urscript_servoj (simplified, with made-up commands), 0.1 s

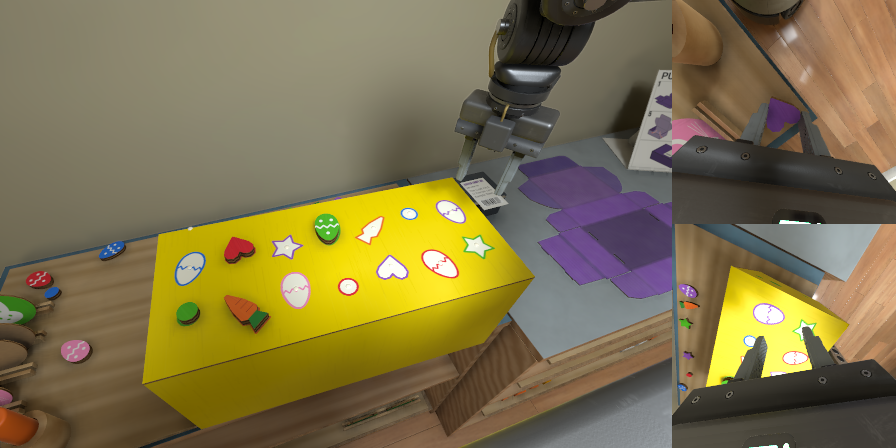R joints 142 48 -130 120 -75 29 28, 437 -363 350, 0 0 -100, -81 -59 0, 50. L joints 92 75 -118 97 -68 5 148, 360 547 63, -13 -10 -99, -61 80 0, 42. Torso joints 758. Base. Head -18 47. Camera 127 -24 673, 65 -21 -73, -31 -95 0
right: servoj([2.4731, 0.8312, -2.2751, 2.0914, -1.3112, 0.4999, 0.4861])
right: rq_move(139)
left: servoj([1.5977, 1.3156, -2.0658, 1.6982, -1.1926, 0.0930, 2.5881])
left: rq_move(157)
set_torso([0.758])
set_base([0.000, 0.000, 0.0000])
set_head([-0.3161, 0.8171])

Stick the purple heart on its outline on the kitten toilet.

right: servoj([2.4711, 0.8314, -2.2766, 2.0876, -1.3108, 0.4991, 0.4822])
left: servoj([1.7457, 1.3118, -2.0154, 1.8282, -1.3953, 0.1222, 2.5294])
left: rq_move(170)
set_base([0.000, 0.000, 0.0003])
